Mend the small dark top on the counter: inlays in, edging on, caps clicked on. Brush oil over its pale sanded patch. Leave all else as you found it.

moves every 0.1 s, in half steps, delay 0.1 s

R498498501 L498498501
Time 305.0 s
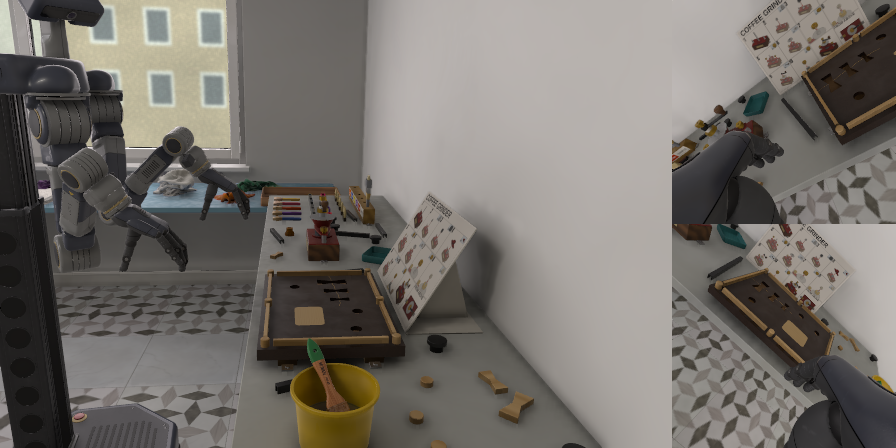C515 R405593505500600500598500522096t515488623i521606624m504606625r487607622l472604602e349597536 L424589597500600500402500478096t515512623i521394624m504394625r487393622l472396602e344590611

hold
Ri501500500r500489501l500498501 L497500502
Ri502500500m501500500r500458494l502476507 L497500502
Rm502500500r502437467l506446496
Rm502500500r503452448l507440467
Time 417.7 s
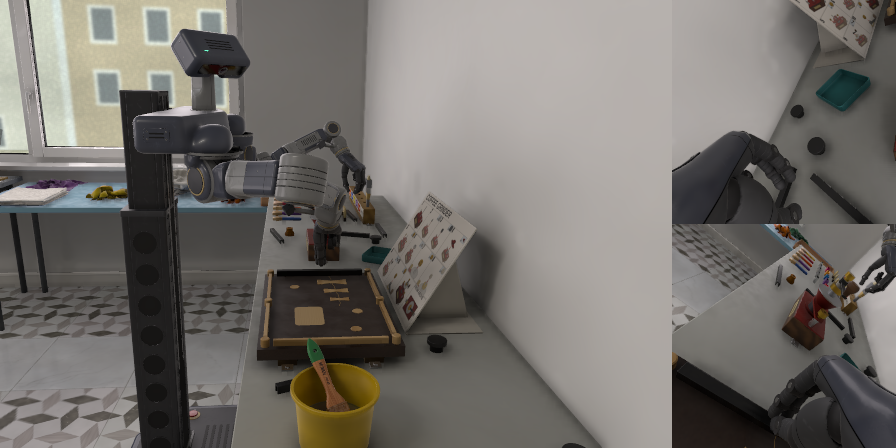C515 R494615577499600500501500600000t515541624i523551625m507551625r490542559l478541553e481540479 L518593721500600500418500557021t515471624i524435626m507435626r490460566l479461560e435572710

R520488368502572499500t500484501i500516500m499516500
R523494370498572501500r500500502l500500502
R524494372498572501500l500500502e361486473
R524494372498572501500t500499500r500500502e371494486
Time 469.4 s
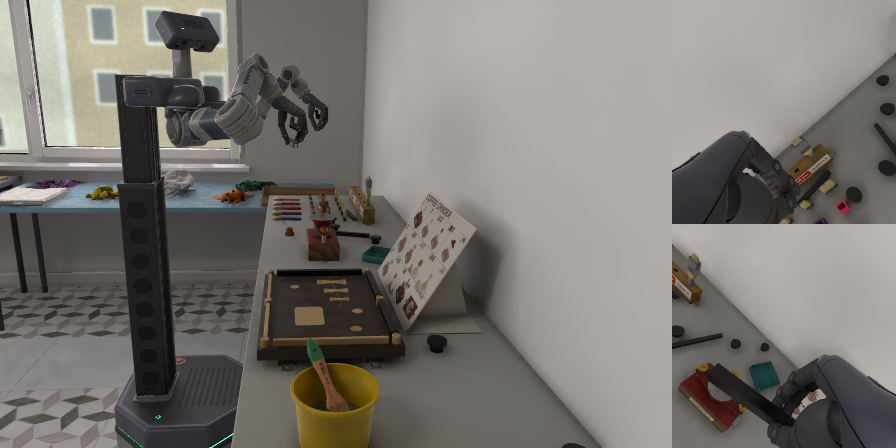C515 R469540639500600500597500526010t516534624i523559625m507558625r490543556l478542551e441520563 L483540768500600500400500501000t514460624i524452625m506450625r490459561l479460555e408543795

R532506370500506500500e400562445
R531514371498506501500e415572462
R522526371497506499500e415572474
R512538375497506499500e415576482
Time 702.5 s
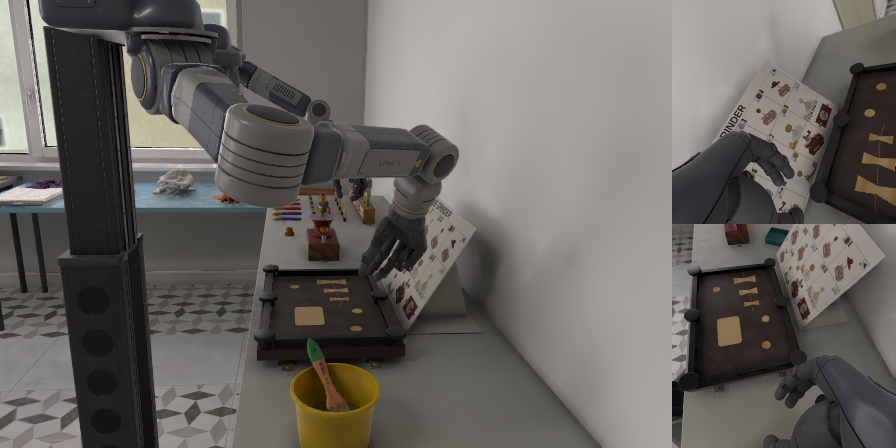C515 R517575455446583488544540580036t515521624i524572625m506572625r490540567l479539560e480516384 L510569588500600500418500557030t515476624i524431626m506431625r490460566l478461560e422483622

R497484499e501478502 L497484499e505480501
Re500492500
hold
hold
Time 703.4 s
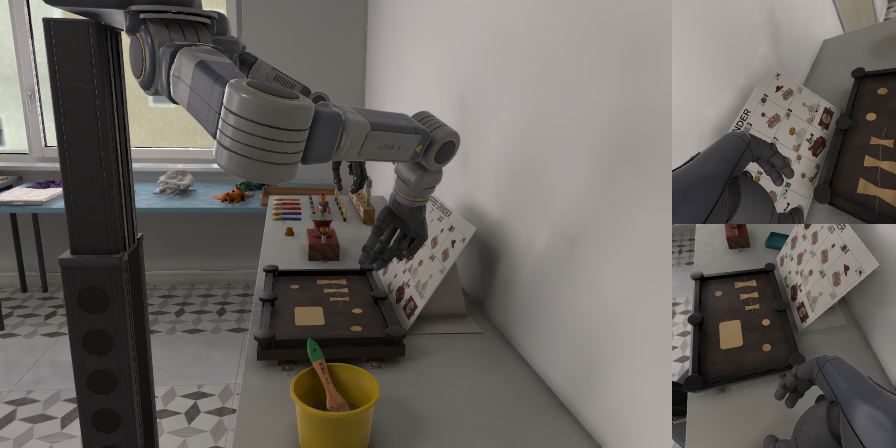C515 R516571455446583488544540580036t515521624i524572625m506572625r490540567l479539560e480511385 L509565589500600500418500557030t515476624i524431626m506431625r490460566l478461560e423478623

B500529500
B500539500
B500546501
B500552501
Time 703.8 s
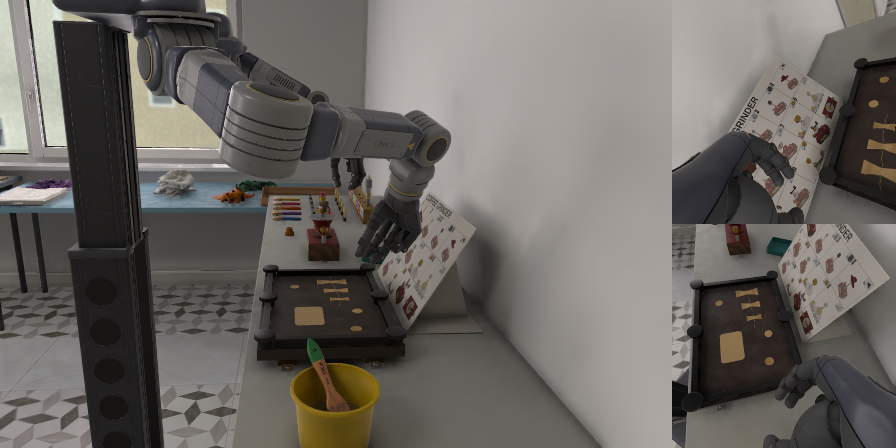C515 R515571471446583488544540580036t515521624i524572625m506572625r490540567l479539560e479511401 L508565605500600500418500557030t515476624i524431626m506431625r490460566l479461560e421478639

B500556501
B500559500
B500560500
B500560500
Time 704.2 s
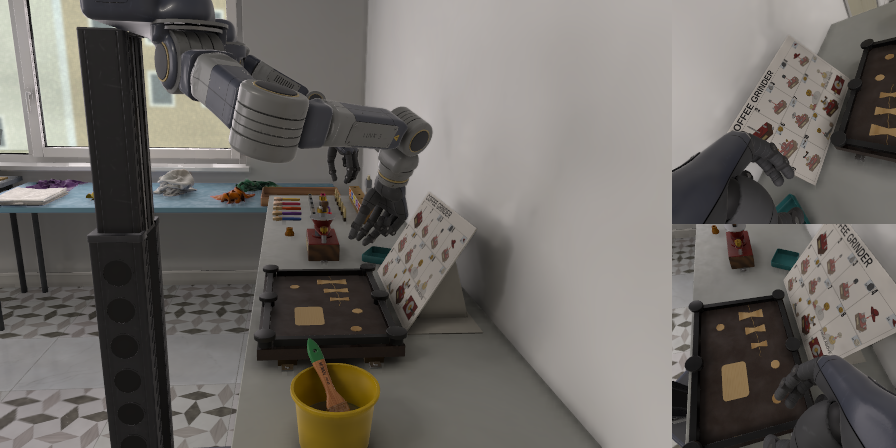C515 R513571494446583488544540580036t515521624i524572625m506572625r490540567l479539560e477511420 L506565628500600500418500557030t515476624i524431626m506431625r490460566l479461560e419478658

B500558501
B500554501
B500547501
B500540500
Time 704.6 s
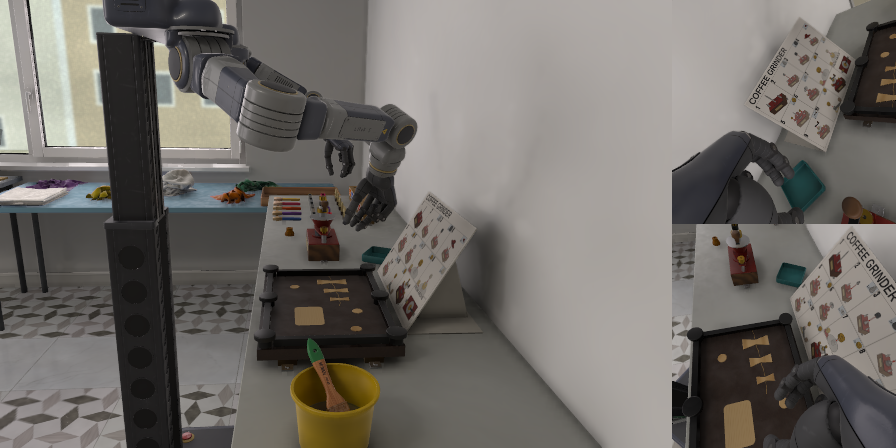C515 R511571520446583488544540580036t515521624i524572625m506572625r490540567l479539560e475511445 L503565654500600500418500557030t515476624i524431626m506431625r490460566l478461560e417478684

B501532500
B501522500
B500512500
hold
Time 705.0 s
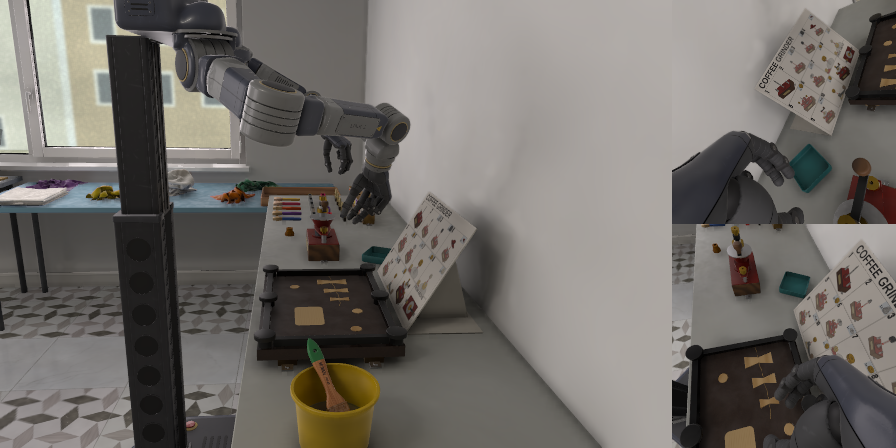C515 R510571532446583488544540580036t515521624i524572625m506572625r490540567l479539560e474511460 L502565666500600500418500557030t515476624i524431626m506431625r490460566l479461560e416478698

hold
hold
hold
hold
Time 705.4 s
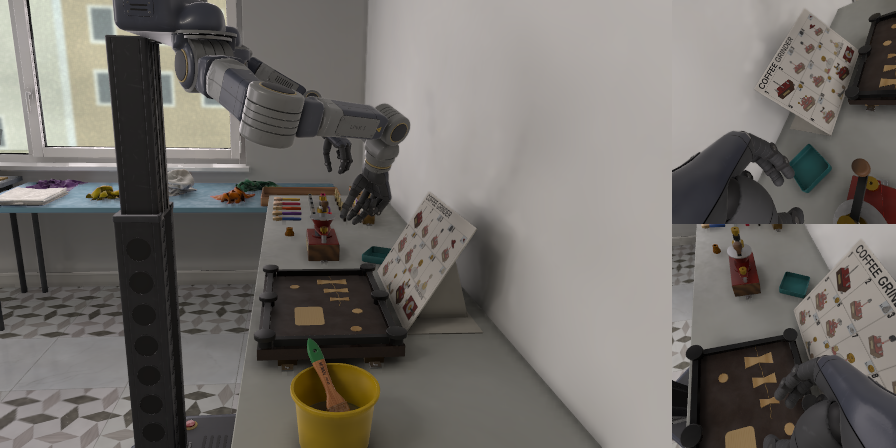C515 R509571531446583488544540580036t515521624i524572625m506572625r490540567l479539560e474511461 L502565665500600500418500557030t515476624i524431626m506431625r490460566l479461560e415478699

R495506487498496504500
R492514463497490506500
R487524434495482512500
R482534411493476516500e496498498
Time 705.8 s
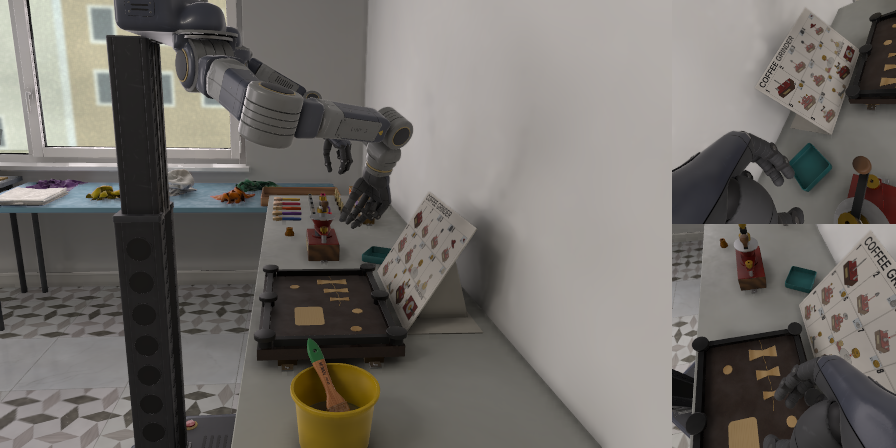C515 R508574524443580482536544582036t515521624i524572625m506572625r490540567l479539560e472511460 L502565666500600500418500557030t515476624i524431626m506431625r490460566l479461560e415478699

R481542397490472518500e502494499
R481544388487468517500e502494499
R478544388484468516500e506500503
R478544388481470516500e506498503
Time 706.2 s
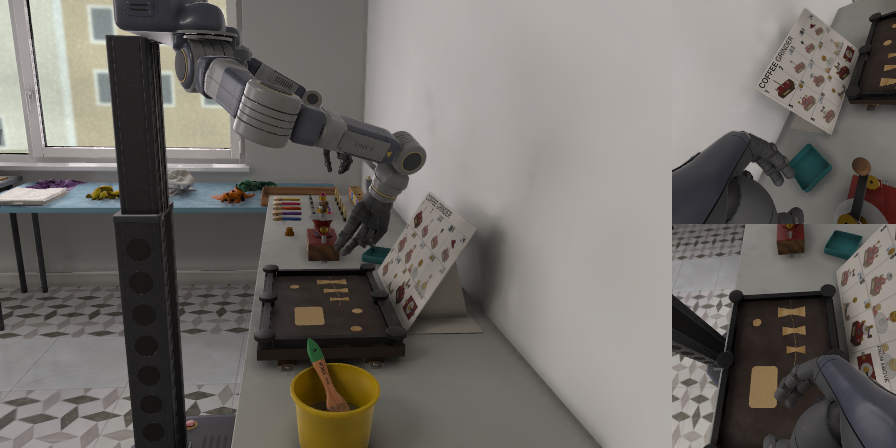C515 R504582502439571465513553584036t515521624i524572625m506572625r490540567l479539560e472510460 L502565665500600500418500557030t515476624i524431626m506431625r490460566l479461560e415478699

R477544390483470515500e508498505
R476544389482470513500e508500505
R475546387480470509500e504502502
R476544389479470508500e501504502
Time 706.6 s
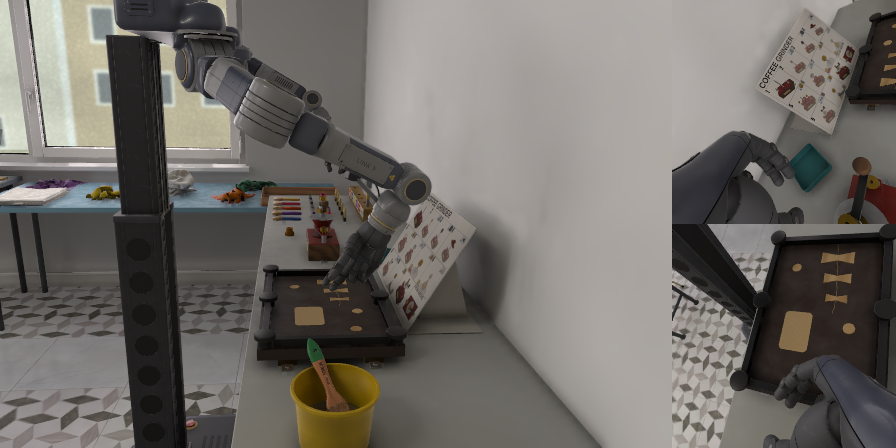C515 R499591477442558443489564576036t515521624i524572625m506572625r490540567l479539560e473510460 L502565666500600500418500557030t515476624i524431626m506431625r490460566l478461560e415478699

R479540397481474507500e499506503
R480536410483478503500e498508501
R485526435487482501500
R489516458491488501500
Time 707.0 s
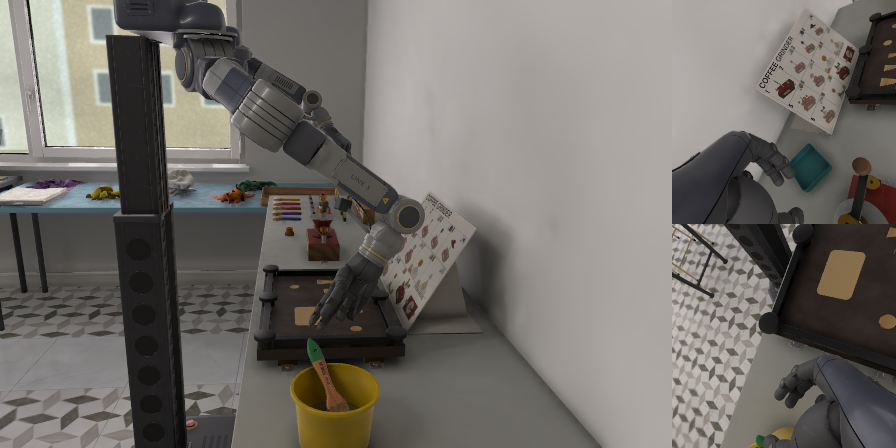C515 R495599453453545425472573562036t515521624i524572625m506572625r490540567l479539560e472512460 L502565665500600500418500557030t515476624i524431626m506431625r490460566l478461560e415478699

R495508480
R497502495
hold
hold
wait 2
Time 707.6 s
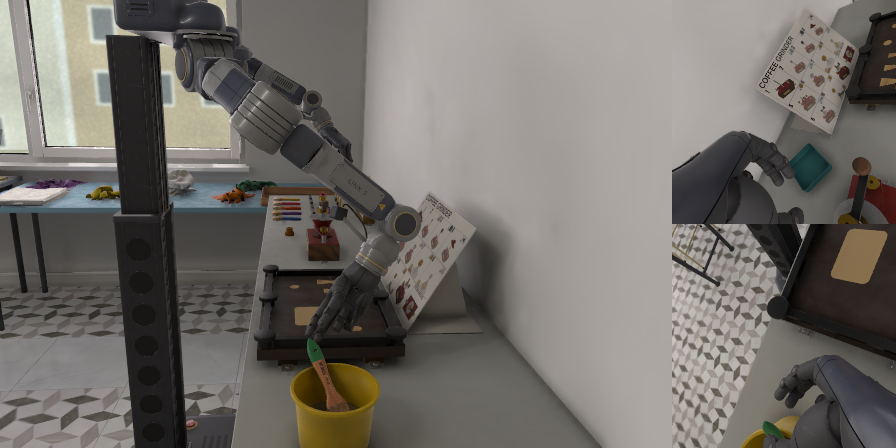C515 R494600451454544423470574560036t515521624i524572625m506572625r490540567l479539560e471512460 L502565665500600500418500557030t515476624i524431626m506431625r490460566l478461560e415478699

hold
R498500501
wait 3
R494504494500492500500
R490508487500484500500
R489512481500482500500
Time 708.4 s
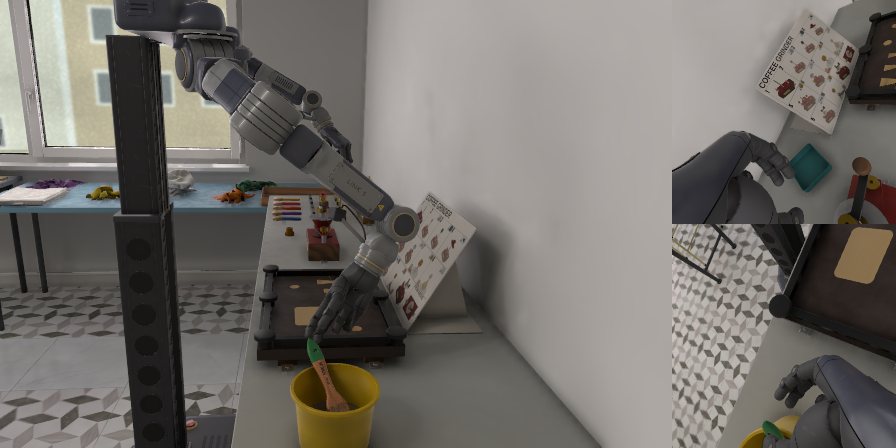C515 R494602449459544420467574558036t515521624i524572625m506572625r490540567l479539560e471512459 L502565666500600500418500557030t515476624i524431626m506431625r490460566l479461560e415478699

R491514477502484499500
R493516476502490499500
R497518476500496500500t500504500i500496500m500496500
R498518478t500505500i500495500m500495500
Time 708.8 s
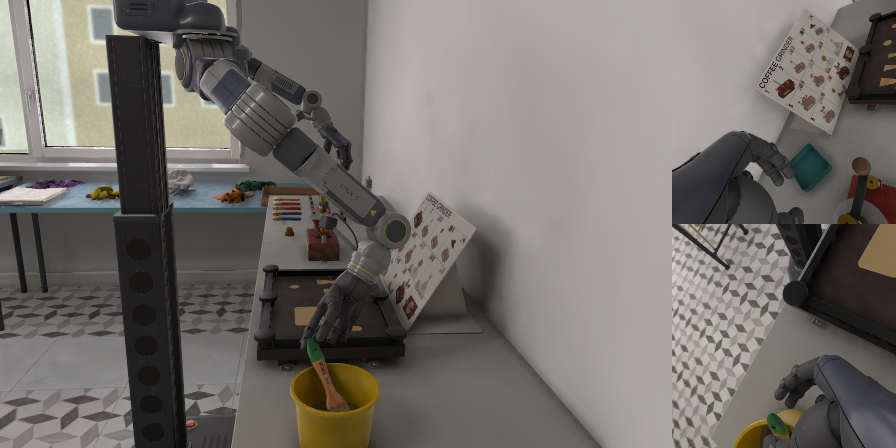C515 R493605445465545418462574556036t515521624i524572625m506572625r490540567l479539560e469513459 L502565665500600500418500557030t515476624i524431626m506431625r490460566l479461560e415478699

R499514482i500495500m500495500
R498506489t500504500i500495500m500495500
R498502497t500504500i500495500m500495500
Rt500504500i500495500m500495500
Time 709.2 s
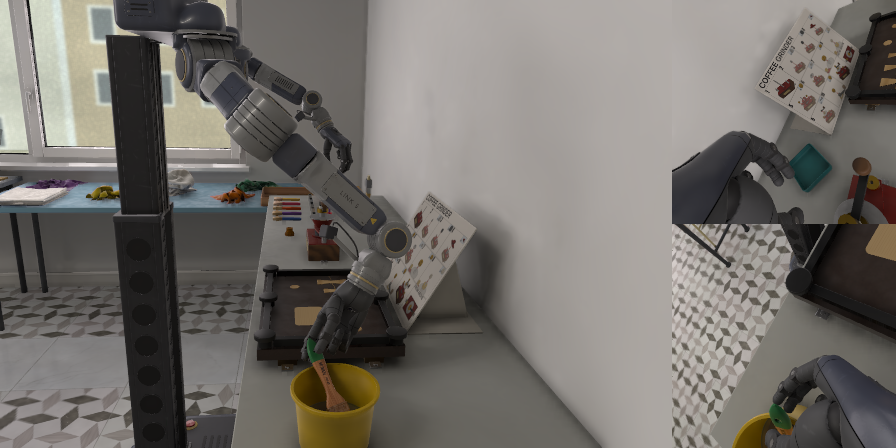C515 R493607441465544417462574556024t515527624i524565625m506565625r490540567l479539560e469515460 L502565665500600500418500557030t515476624i524431626m506431625r490460566l479461560e415478699

Rt500504500i500495500m500495500
Rt500504500i500495500m500495500
Rt500504500i500495500m500495500
Rt500504500i500495500m500495500
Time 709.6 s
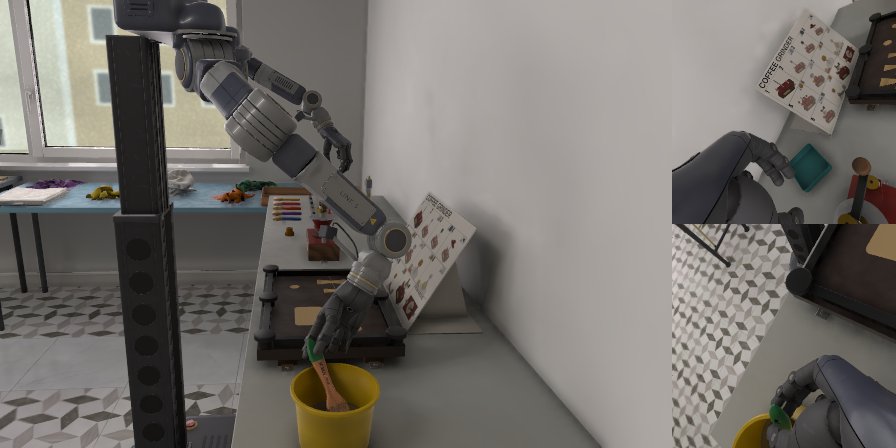C515 R493607442465544417462574556011t515533624i524558625m506558626r490540567l479539560e469515460 L502565665500600500418500557030t515476624i524431626m506431625r490460566l479461560e415478699

Rt500504500i500495500m500495500
Rt500502500i500494500m500499500
Ri499499499m500498499l500500499
Rt501511497i498496498m500495497r500500498l500500498
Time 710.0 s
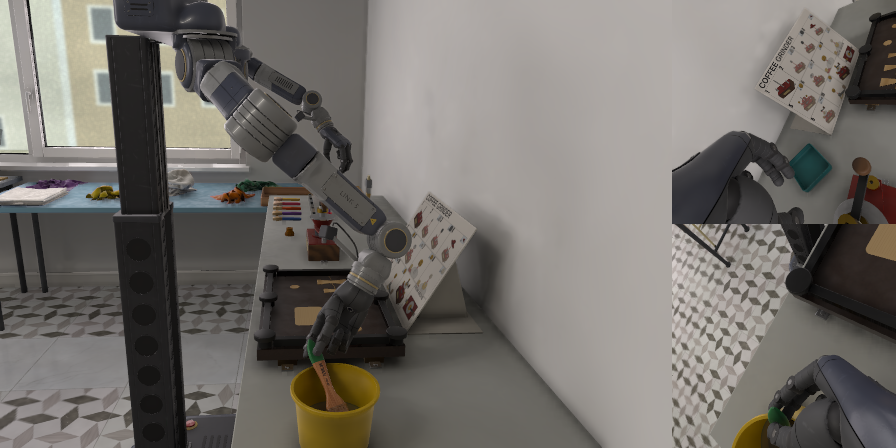C515 R493607442465544417462574556007t515533625i524554626m506556626r490540567l479539560e469515460 L502565665500600500418500557030t515476624i524431626m506431625r490460566l479461560e415478699

Rt502519493i498493496m500491495r500500497l501500497
Rt503524490i498489495m499489494r500500497
Rt502522491r500500497l501501497
Rm499488495r500500497
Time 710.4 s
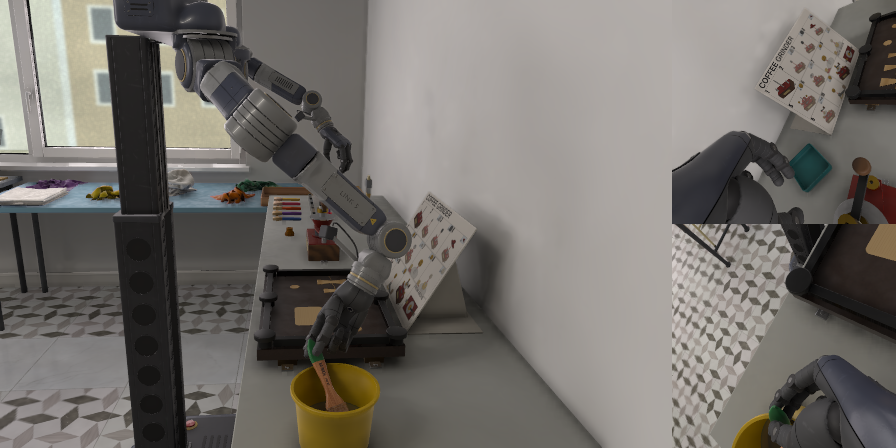C515 R493607442465544417462574556004t515536624i524554625m506555625r490540563l479539557e469515460 L502565665500600500418500557030t515476624i524431626m506431625r490460566l478461560e415478699

Ri497489496r500500497l500500498
R497496499r500500497l500500498
R496486505
R493474509m499488494r500501497l500501498
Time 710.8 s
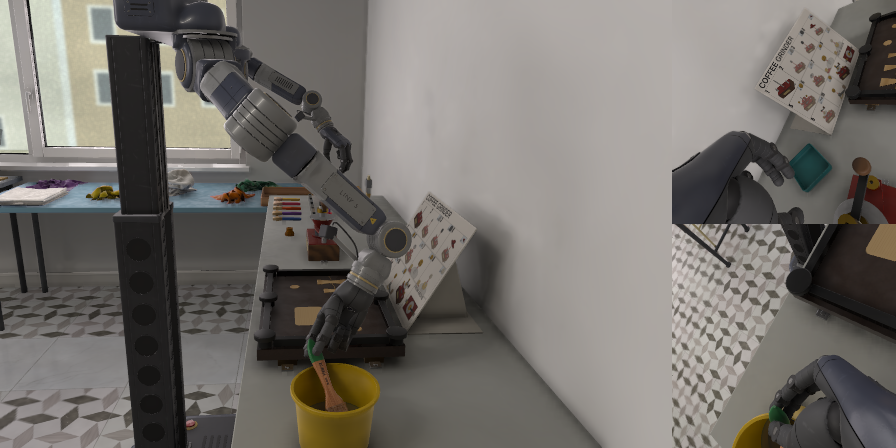C515 R493606442465544417462574556004t515536624i523554625m506555626r490540559l479540554e469514459 L502565665500600500418500557030t515476624i524431626m506431625r490460566l478461560e415478699

R492466510
R491460508
R492456507r500501499l500501498
R496452505
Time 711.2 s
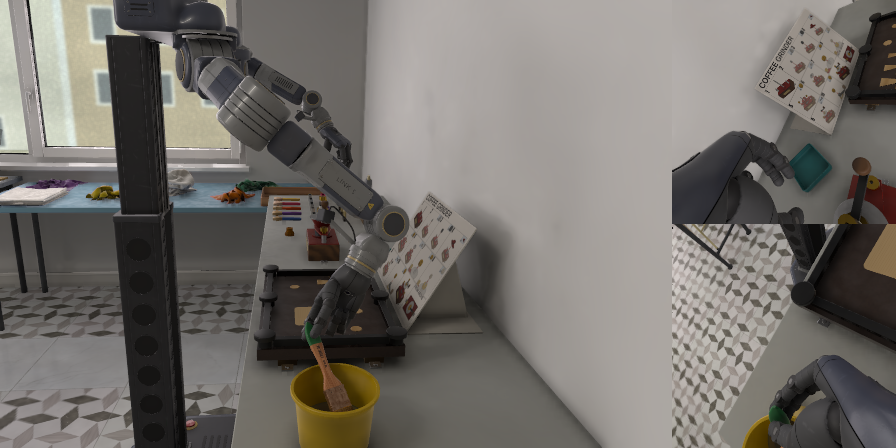C515 R491599444465544417462574556004t515536624i523554625m506555626r490541557l478541552e467510457 L502565665500600500418500557030t515476624i524431626m506431625r490460566l479461560e415478699

R497450502
R497450499500500500500r499501499
R497450499
R498450501
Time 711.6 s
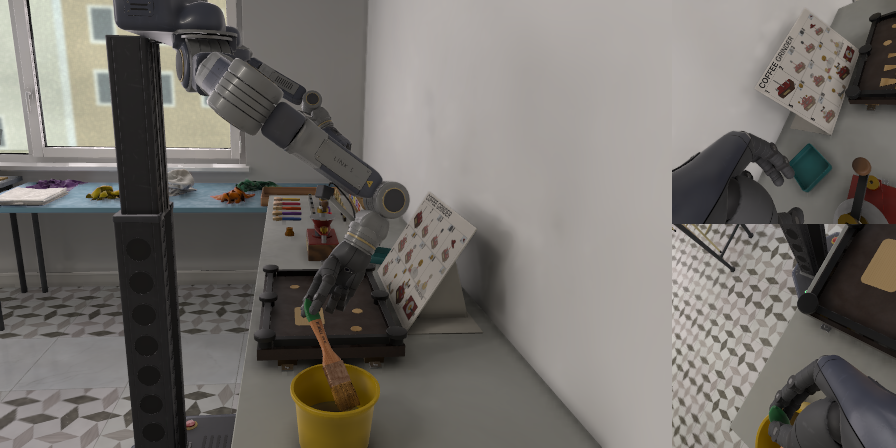C515 R491588444466545418462574556004t515536624i523554625m506555626r490542556l478541551e464504454 L502565665500600500418500557030t515476624i524431626m506431625r490460566l479461560e415478699

R497448502
R495448512e500464496
R493456544500502500500
R489466581
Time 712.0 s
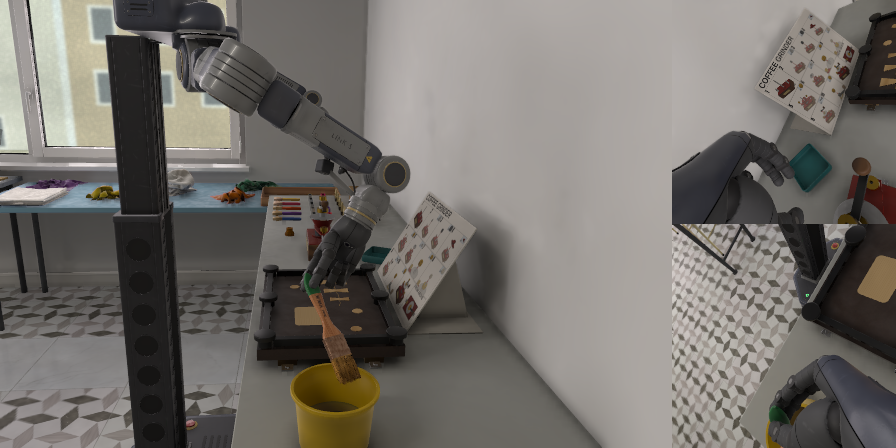C515 R491577446465545418462574556004t515536624i523554625m506555626r490542556l478542551e462497452 L502565665500600500418500557030t515476624i524431626m506431625r490460566l479461560e415478699

R486480610500504500500
R485494627501506502500e544518523
R486504634501510502500
R486510634501514502500
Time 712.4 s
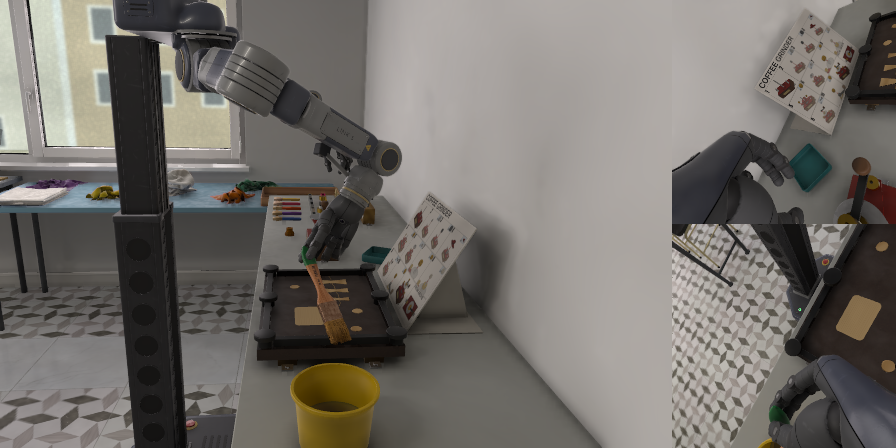C515 R488575475461545420464573558004t515536624i523554625m506555626r490542556l478542551e470499456 L502565666500600500418500557030t515476624i524431626m506431625r490460566l478461560e415478699

R485518632501520502500e549550541
R486522629503526501500e549550548
R488528625504534502500e540554548
R487534624504538502500e531558549
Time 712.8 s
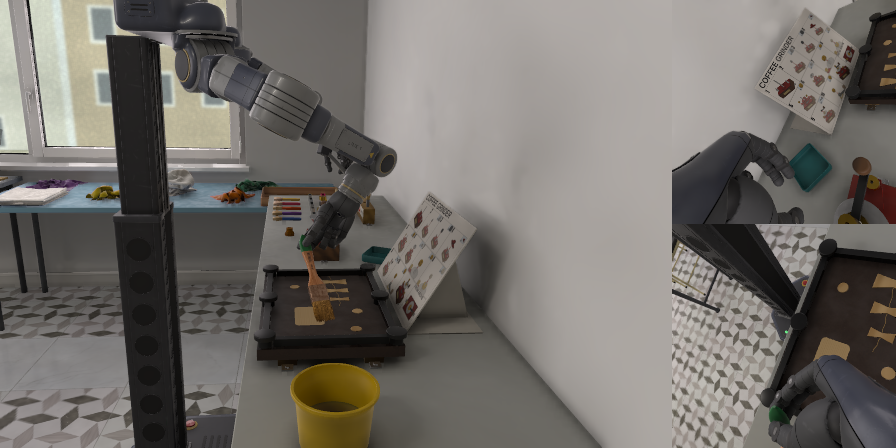C515 R486580504447546429475572565004t515536624i523554625m506555626r490542556l478542551e480511466 L502565666500600500418500557030t515476624i524431626m506431625r490460566l479461560e415478699

R489536616504536500500e525552546
R490534601504534500500e517546541
R491524575503526501500e508534530
R493516548503516501500e505522520
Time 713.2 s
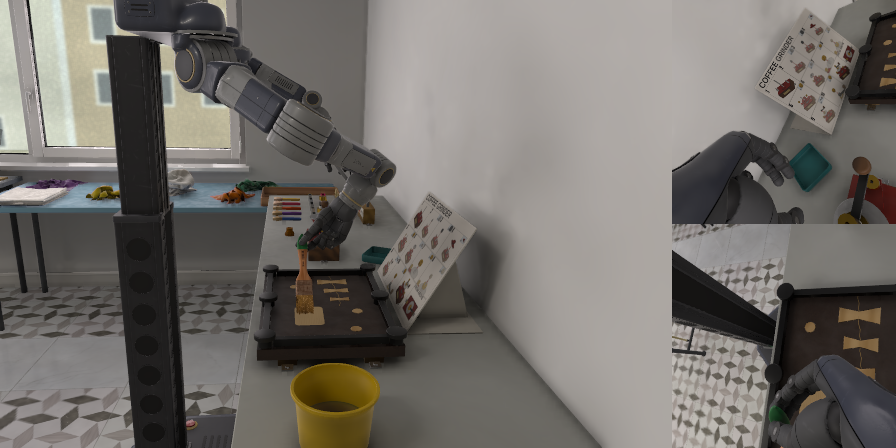C515 R483587527431547445491570571004t515536624i523554625m506555626r490542556l478542551e484521475 L502565666500600500418500557030t515476624i524431626m506431625r490460566l479461560e415478699

R497508523502508499500
hold
hold
hold
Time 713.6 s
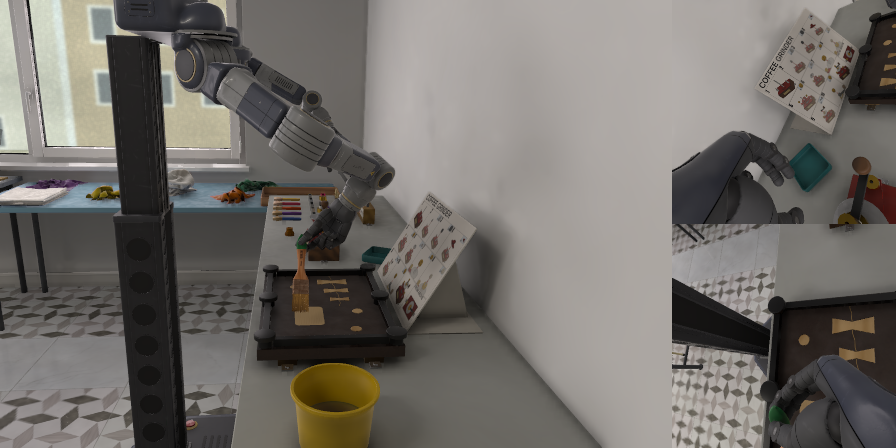C515 R483588531429547448494570571004t515536624i523554625m506555626r490542556l478542551e485522476 L502565666500600500418500557030t515476624i524431626m506431625r490460566l479461560e415478699

hold
hold
R498500497
Ri498490496m499488493r500501500
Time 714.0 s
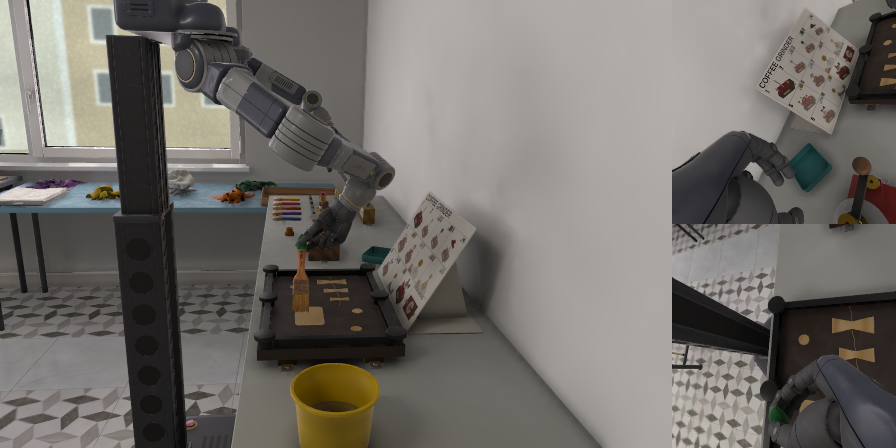C515 R483588531429547448494570571004t515536624i523554625m506555626r490542556l478542551e485522476 L502565666500600500418500557030t515476624i524431626m506431625r490460566l479461560e415478699

hold
hold
R500524500
R500546504500502500500
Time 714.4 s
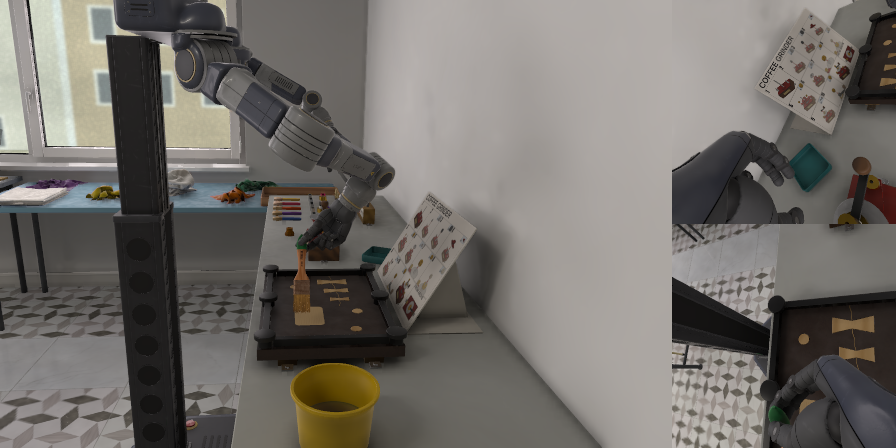C515 R483590530429547448494570571004t515536624i523554625m507554625r490543556l478542551e485523477 L502565666500600500418500557030t515476624i524431626m506431625r490460566l478461560e415478699

R498552517
R496546533502500499500
R493526548
R493506560e523508542
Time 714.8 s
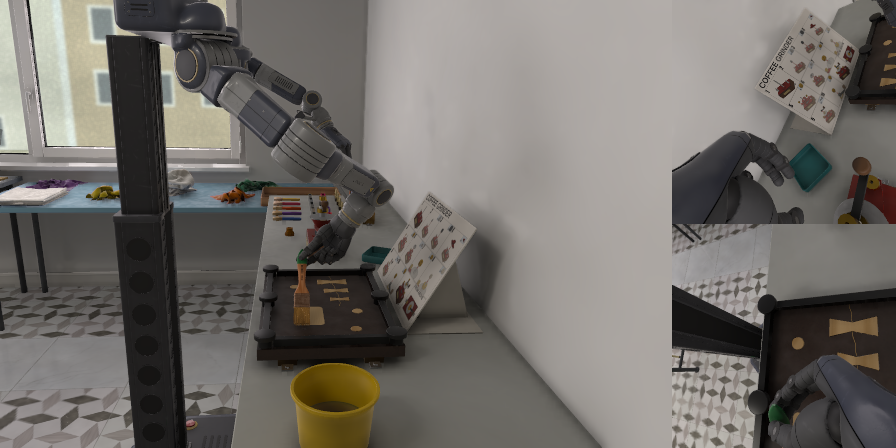C515 R483599537429547448494569572004t516536624i523555626m507554625r490543556l478542551e486529484 L502565666500600500418500557030t515476624i524431626m506431625r490460566l479461560e415478699

R493500562e526504545
R493500562
R491498563
R491496563
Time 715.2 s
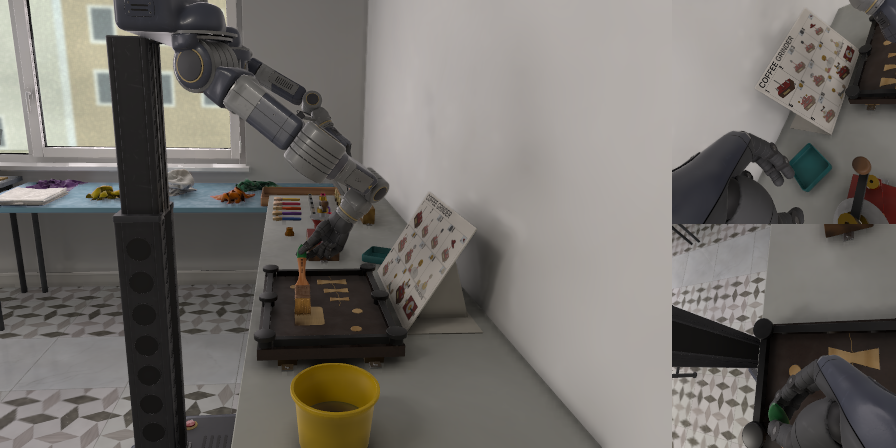C515 R482599552429548448494570572004t516536624i523555626m507554625r490543556l478542551e491530494 L502565666500600500418500557030t515476624i524431626m506431625r490460566l478461560e415478699

R491496563
R493490555e517498545
R500464516e514482508
R511444471e505472465
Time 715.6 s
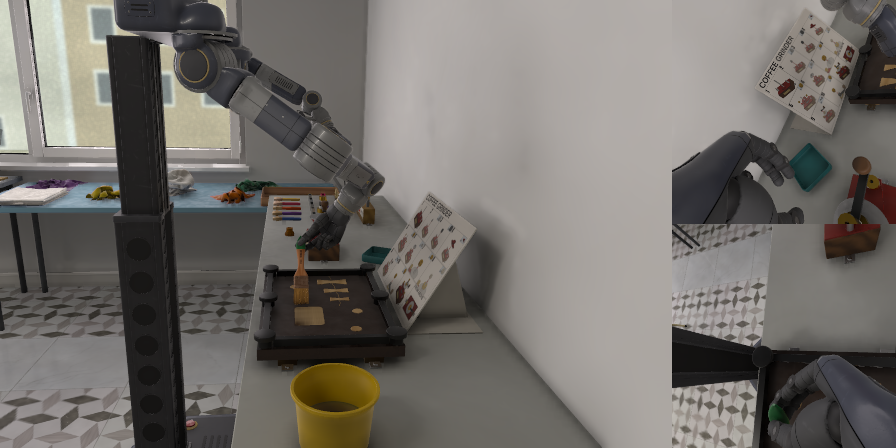C515 R481597563429548448494570572004t516536624i523555626m507554625r490543556l478542551e494531502 L502565666500600500418500557030t515476624i524431626m506431625r490460566l479461560e415478699

R520460416e488476433
R530488378e473482418
R535508370e468486426
R530520389e474490448
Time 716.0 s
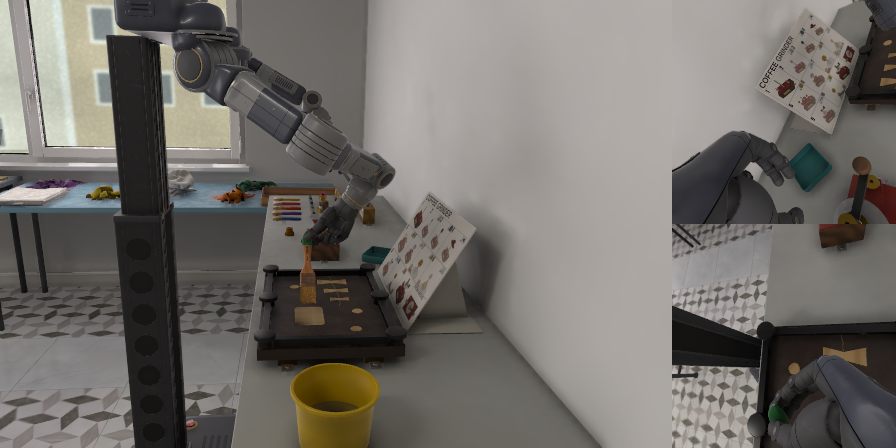C515 R486591543429548449495569572004t516536624i523555626m507554625r490543556l478542551e491526488 L502565666500600500418500557030t515476624i524431626m506431625r490460566l478461560e415478699

R517536446e488506488
R505546504e504518523
R496532544
R492510561
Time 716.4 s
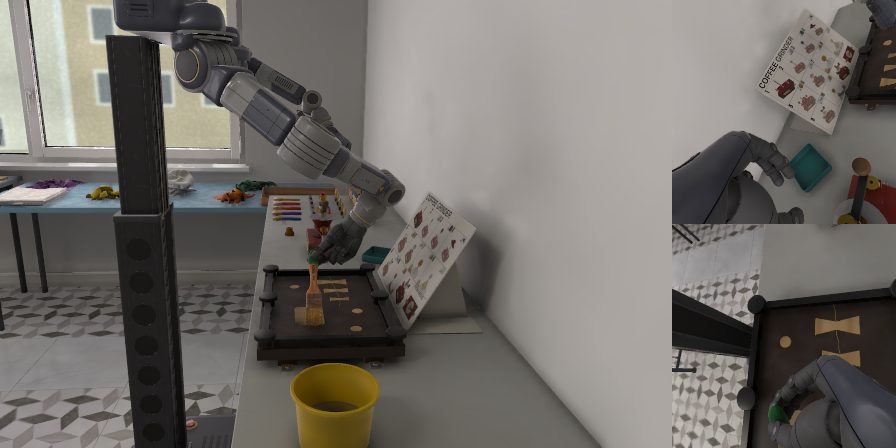C515 R490599535429547449494569572004t516536624i523555626m507554625r490543556l478542551e488527484 L502565665500600500418500557030t515476624i524431626m506431625r490460566l478461560e415478699

R492500565
R491498563
R491498563e519502549
R491498563e520500551
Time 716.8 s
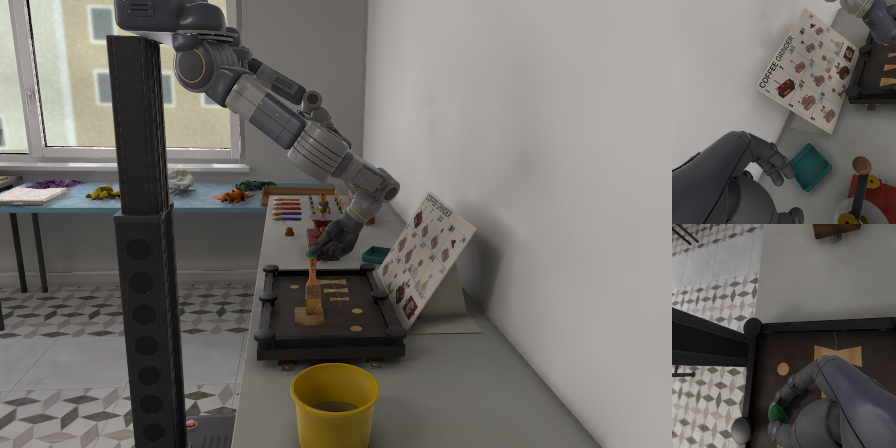C515 R488599550429548448494570572004t516536624i523555626m507554625r490543556l478542551e491529494 L502565666500600500418500557030t515476624i524431626m506431625r490460566l478461560e415478699

R491498563e517504553
R492494558e513502546
R497466527e511488514
R505442485e507476477
